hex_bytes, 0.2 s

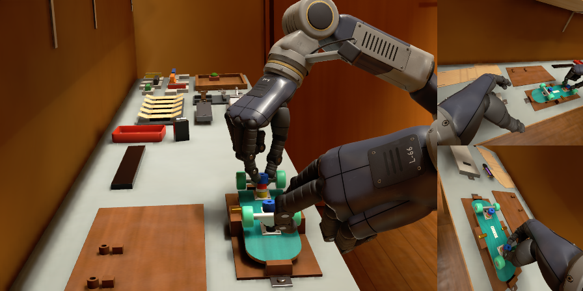R 55 269 865, 0 100 0, -78 0 -63, 4, tips 15 33 124, 16 61 125, 7 44 66, -9 41 58, -21 40 53. L 111 210 540, -3 71 71, 100 0 4, 92, tips 15 7 124, 24 -100 125, 7 -100 126, -10 -40 66, -22 -39 59. Base. Camera 331, -1 26 97, 100 3 0

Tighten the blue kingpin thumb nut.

7FD8048037FC80CD54FFF8008008008008008008018017EC8008008007FD8087F3800800800800800800094800800800800800800800800800800800800800800800800800800
